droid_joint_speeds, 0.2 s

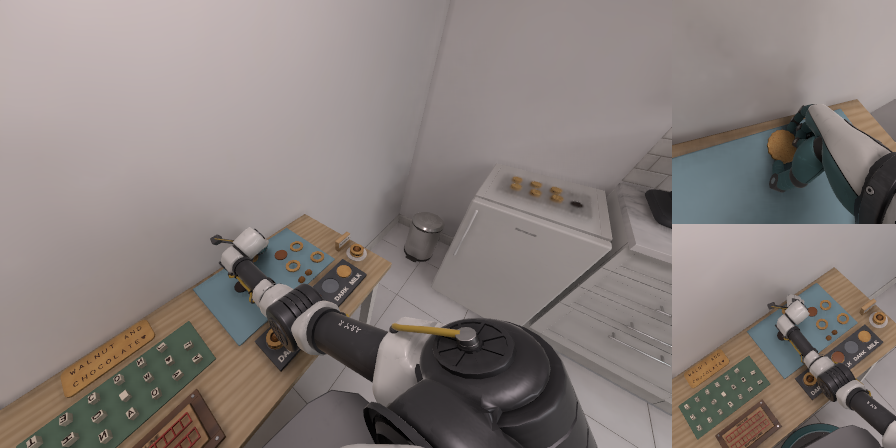R joints 48 -7 35 -24 -47 54, 700 -176 8, 14 20 -97, 82 -57 0, 33, tips 16 14 110, 15 80 111, 7 44 72, -10 40 65, -21 39 58. Torso joints 399. Base. Camera 61 -57 662, 58 -49 -65, -64 -77 1

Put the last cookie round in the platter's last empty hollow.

[-0.01, -0.01, 0.10, 0.00, -0.10, -0.04, 0.82, 0.004, 0.008, -0.013, 0.004, -0.010, -0.012, 0.000, 0.000, -0.008, 0.000, 0.003, -0.008, -0.002, 0.000, -0.008, 0.000, 0.000, 0.000, 0.00]
